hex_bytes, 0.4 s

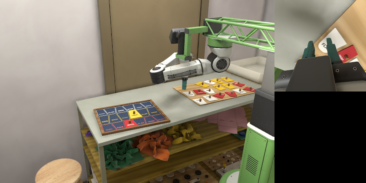R 336 684 1659, -1 100 0, 27 0 96, 33. Base. Camera 762, -1 39 92, 100 3 0

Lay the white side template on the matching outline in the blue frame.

487A7B7FD7F77FCC03A5E800800800
